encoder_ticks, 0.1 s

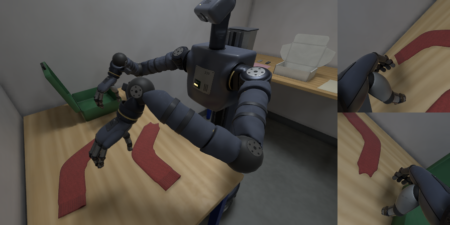R joints 54 55 -37 120 -124 90 -141, 522 -248 125, 1 0 -100, 99 14 1, 76, tips 15 1 124, 21 91 126, 4 92 125, -12 93 122, -28 95 107. L joints 74 33 -55 97 52 -92 43, 614 136 159, 0 0 -100, -99 13 0, 75, tips 15 -2 124, 21 -91 126, 4 -92 125, -12 -93 122, -28 -95 107. Torso joints 580. Base. Camera 662 525 540, -45 -70 -56, -83 56 -2
2658,2670,1627,3413,641,3076,445,76,15,1,124,21,91,126,4,92,125,-12,93,122,-28,95,107,2895,2419,1425,3154,2635,1005,2538,75,15,-2,124,21,-91,126,4,-92,125,-12,-93,122,-28,-95,107,580,0,0,2048

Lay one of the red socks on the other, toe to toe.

2706,2592,1590,3357,644,3062,374,54,15,13,124,21,80,126,4,80,125,-12,81,122,-28,85,109,2908,2366,1422,2996,2650,1107,2385,53,15,-14,124,21,-80,126,4,-80,125,-12,-81,122,-28,-85,109,580,0,0,2048
